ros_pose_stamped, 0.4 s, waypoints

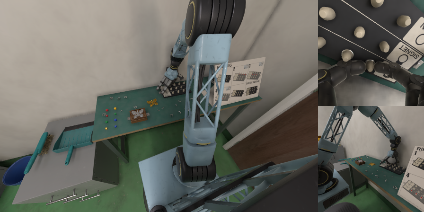R 676 -168 17, 6 10 -99, -41 91 7, 15, tips 0 -22 158, 30 120 161, 0 16 160, -30 117 163. Camera 12 176 624, 60 -22 -77, -35 -94 0
pose: {position: {x: 0.6758, y: -0.1677, z: 0.0171}, orientation: {x: -0.209, y: 0.976, z: 0.044, w: 0.041}}
gripper: {position: 0.0146}
thumb: {thumb_x: 0.0000, thumb_y: -0.0220, thumb_z: 0.1576}
index: {index_x: 0.0303, index_y: 0.1202, index_z: 0.1611}
middle: {middle_x: 0.0000, middle_y: 0.0159, middle_z: 0.1605}
ring: {ring_x: -0.0303, ring_y: 0.1174, ring_z: 0.1634}

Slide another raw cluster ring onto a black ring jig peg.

pose: {position: {x: 0.6760, y: -0.1678, z: 0.0170}, orientation: {x: -0.209, y: 0.976, z: 0.044, w: 0.041}}
gripper: {position: 0.0229}
thumb: {thumb_x: 0.0000, thumb_y: -0.0260, thumb_z: 0.1576}
index: {index_x: 0.0303, index_y: 0.1197, index_z: 0.1608}
middle: {middle_x: 0.0000, middle_y: 0.0211, middle_z: 0.1606}
ring: {ring_x: -0.0303, ring_y: 0.1150, ring_z: 0.1659}
